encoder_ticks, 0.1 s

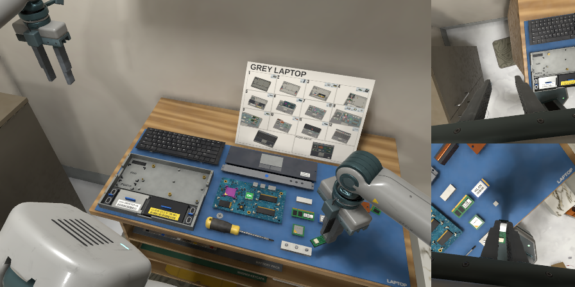R joints 114 85 -105 133 -82 95 113, 387 -435 920, 0 -1 -100, -90 -44 0, 14. L joints 122 34 -105 60 111 -106 15, 698 337 1155, 0 0 -100, -19 -98 0, 52. Torso joints 608. Base. Camera -56 -180 1696, 69 6 -72, 8 -100 0
3347,3011,857,3565,1110,3133,3332,14,3432,2432,854,2730,3315,845,2217,52,608,0,0,2048

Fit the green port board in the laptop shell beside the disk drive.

3352,2890,828,3592,1125,3068,3281,8,3433,2433,854,2731,3316,845,2218,52,608,0,0,2048
